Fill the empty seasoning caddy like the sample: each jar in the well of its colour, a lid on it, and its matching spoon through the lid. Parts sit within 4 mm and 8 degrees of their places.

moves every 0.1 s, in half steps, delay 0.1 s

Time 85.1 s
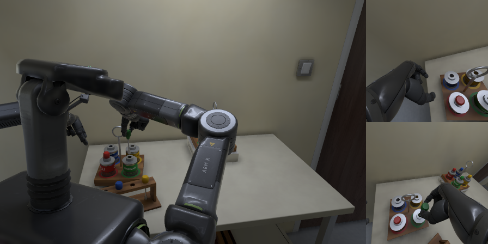C524 R454606469468593518550501586010t516528624i516560626m506545563r490543556l478542551e525570396 L410618475535593514537500407029t515484624i516423626m506456574r490460566l478461560e332582410

hold
R501498496
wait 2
R501504496
R501514496501500502500
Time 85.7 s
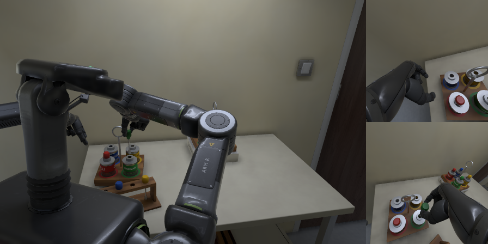C524 R454607469468593519551500586010t516528624i516560626m506545563r490543556l478542551e525570397 L410618475535593514537500407029t515484624i516423626m506456574r490460566l478461560e332582410

R501526498
R502536499
R501548498
R501556496
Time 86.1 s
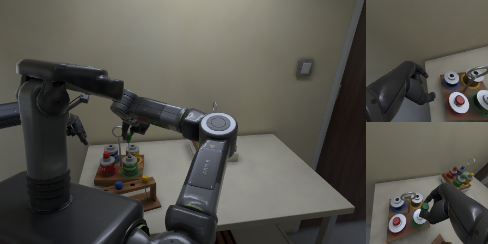C524 R454612470467592519551500586010t516528624i516560626m506545563r490543556l478542551e526573397 L410618475535593514537500407029t515484624i516423626m506456574r490460566l478461560e332582410

R501562498
R503560497
R503550497
R503536497
